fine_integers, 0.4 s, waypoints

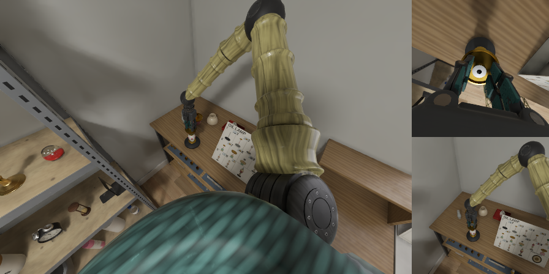R 710 -391 186, 0 1 -100, -94 -35 -1, 37. Base. Head -39 50. Camera 111 -49 877, 50 -40 -76, -62 -78 0
71031,-39066,18647,-25754,17845,25,3732,0,0,0,-6733,8684

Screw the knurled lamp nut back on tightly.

71103,-39007,18634,-15414,27351,79,1736,-3,0,-2,-6720,8668
